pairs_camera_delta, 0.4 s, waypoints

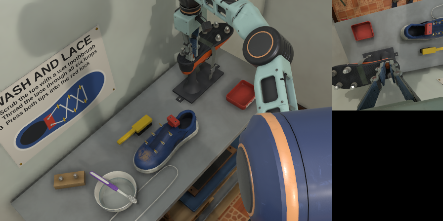R 87 -196 1295, 8 61 79, -64 64 -43, 14. Base. Camera 1132, -7 -61 -79

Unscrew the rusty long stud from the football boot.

position x=+0 y=+0 z=+1 rotation rx=-3.6 ry=-31.1 rz=-40.2 grip=-14 | base forward=+0 left=+0 turn_left=+0.0
